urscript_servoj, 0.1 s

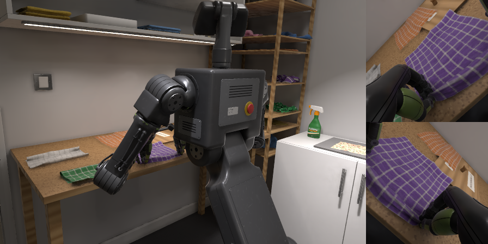R joints 14 36 -41 133 12 -87 44, 373 -131 16, 1 0 -100, 99 17 1, 0, tips 14 39 126, 21 48 125, 5 47 125, -13 47 122, -27 49 109. L joints 21 26 -50 128 7 -92 47, 380 71 13, 1 0 -100, -98 18 -1, 0, tips 18 -40 121, 22 -54 123, 7 -46 124, -13 -49 122, -28 -50 109. Torso joints 462. Base. Camera -583 695 453, 73 -64 -22, -66 -75 3
servoj([0.2511, 0.6249, -0.7192, 2.3216, 0.2164, -1.5271, 0.7755]) # right
rq_move(255) # right
set_thumb([0.014, 0.039, 0.126]) # right
set_index([0.021, 0.048, 0.125]) # right
set_middle([0.005, 0.047, 0.125]) # right
set_ring([-0.013, 0.047, 0.122]) # right
set_little([-0.027, 0.049, 0.109]) # right
servoj([0.3585, 0.4522, -0.8714, 2.2298, 0.1153, -1.6103, 0.8223]) # left
rq_move(255) # left
set_thumb([0.018, -0.040, 0.121]) # left
set_index([0.022, -0.054, 0.123]) # left
set_middle([0.007, -0.046, 0.124]) # left
set_ring([-0.013, -0.049, 0.122]) # left
set_little([-0.028, -0.050, 0.109]) # left
set_torso([0.462])
set_base([0.000, 0.000, 0.0000])

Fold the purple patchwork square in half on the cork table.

servoj([0.2445, 0.6251, -0.7235, 2.3157, 0.2076, -1.5180, 0.7768]) # right
set_thumb([0.019, 0.080, 0.105]) # right
set_index([0.019, 0.028, 0.115]) # right
set_middle([0.005, 0.037, 0.120]) # right
servoj([0.3552, 0.4509, -0.8749, 2.2222, 0.1150, -1.6043, 0.8233]) # left
set_thumb([0.019, -0.063, 0.110]) # left
set_index([0.020, -0.040, 0.118]) # left
set_middle([0.005, -0.038, 0.120]) # left
set_ring([-0.013, -0.046, 0.122]) # left
set_little([-0.028, -0.049, 0.109]) # left
set_base([0.000, 0.000, -0.0004])
